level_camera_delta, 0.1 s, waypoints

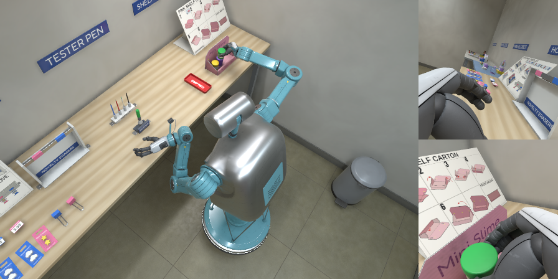R 145 1182 1384, -70 67 24, 33 0 94, 39, tips 14 17 124, 21 71 125, 4 70 125. L -268 1201 719, -89 37 25, 34 21 92, 70, tips 15 -5 124, 21 -89 126, 4 -89 125. Base. Camera 2143, 5 84 53, 100 -5 0

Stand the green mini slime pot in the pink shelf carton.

R514503518500500500486t502514497i500492499m500495499 L500499500500500500501t500500500i500500500 B500500500
